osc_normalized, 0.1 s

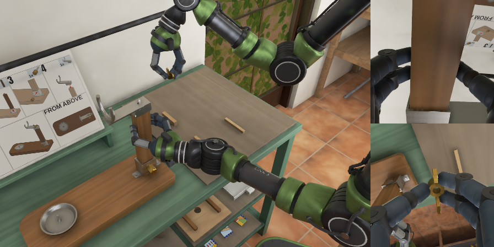R 619 -122 304, -3 1 -100, -70 -71 2, 7, tips 0 -11 144, 12 14 146, -12 13 146. L 628 55 239, 87 -50 0, 50 87 0, 38, tips 0 29 144, 12 -26 146, -12 -27 146. Base. Camera 264 657 859, 27 -69 -67, -94 -35 -1

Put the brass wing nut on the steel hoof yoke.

[0.007, 0.141, 0.072, 0.000, -0.007, 0.106, 1.00, 0.000, 0.000, 0.000, 0.000, 0.000, 0.000, 0.000, 0.000, 0.000, 0.000, 0.000, 0.000, 0.000, 0.000, 0.000, 0.62, 0.000, 0.000, 0.000, 0.000, 0.000, 0.000, 0.000, 0.000, 0.000, 0.000, 0.000, 0.000]
